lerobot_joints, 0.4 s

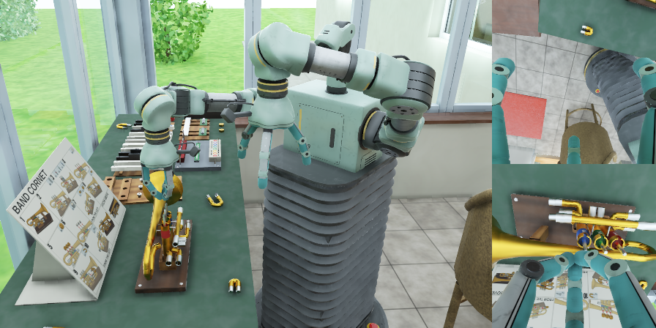R joints 99 25 -81 74 -133 131 160, 582 -153 196, 0 0 -100, 92 38 0, 0, tips 0 -7 147, 8 4 147, -5 5 148. L joints 129 23 -104 72 -104 130 -88, 518 154 360, 0 0 -100, 0 -100 0, 142, tips 0 82 147, 71 -41 147, -71 -41 147. Torso joints 263. Base. Camera 1134 663 735, -66 -62 -43, -69 73 0
{"right_j1.pos": 98.9, "right_j2.pos": 24.7, "right_j3.pos": -81.0, "right_j4.pos": 73.7, "right_j5.pos": -133.4, "right_j6.pos": 130.9, "right_j7.pos": 160.2, "right_grip.pos": 0, "right_thumb_x.pos": 0.0, "right_thumb_y.pos": -7.3, "right_thumb_z.pos": 147.2, "right_index_x.pos": 8.3, "right_index_y.pos": 3.7, "right_index_z.pos": 147.1, "right_middle_x.pos": -5.4, "right_middle_y.pos": 4.6, "right_middle_z.pos": 147.7, "left_j1.pos": 128.8, "left_j2.pos": 23.5, "left_j3.pos": -103.7, "left_j4.pos": 72.2, "left_j5.pos": -103.9, "left_j6.pos": 129.7, "left_j7.pos": -88.5, "left_grip.pos": 100, "left_thumb_x.pos": 0.0, "left_thumb_y.pos": 82.0, "left_thumb_z.pos": 146.6, "left_index_x.pos": 71.1, "left_index_y.pos": -41.0, "left_index_z.pos": 146.5, "left_middle_x.pos": -71.1, "left_middle_y.pos": -41.0, "left_middle_z.pos": 146.5, "t1.pos": 262.7, "forward.pos": 0.0, "left.pos": 0.0, "turn_left.pos": 0.0}

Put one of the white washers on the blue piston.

{"right_j1.pos": 106.9, "right_j2.pos": 41.1, "right_j3.pos": -88.3, "right_j4.pos": 84.4, "right_j5.pos": -125.4, "right_j6.pos": 130.0, "right_j7.pos": 122.5, "right_grip.pos": 18, "right_thumb_x.pos": 0.0, "right_thumb_y.pos": -20.6, "right_thumb_z.pos": 146.0, "right_index_x.pos": 18.9, "right_index_y.pos": 10.6, "right_index_z.pos": 146.1, "right_middle_x.pos": -18.0, "right_middle_y.pos": 11.2, "right_middle_z.pos": 146.5, "left_j1.pos": 128.9, "left_j2.pos": 23.5, "left_j3.pos": -103.7, "left_j4.pos": 72.3, "left_j5.pos": -103.9, "left_j6.pos": 129.7, "left_j7.pos": -88.4, "left_grip.pos": 100, "left_thumb_x.pos": 0.0, "left_thumb_y.pos": 82.0, "left_thumb_z.pos": 146.6, "left_index_x.pos": 71.1, "left_index_y.pos": -41.0, "left_index_z.pos": 146.5, "left_middle_x.pos": -71.1, "left_middle_y.pos": -41.0, "left_middle_z.pos": 146.5, "t1.pos": 262.9, "forward.pos": 0.1, "left.pos": 0.0, "turn_left.pos": 0.0}
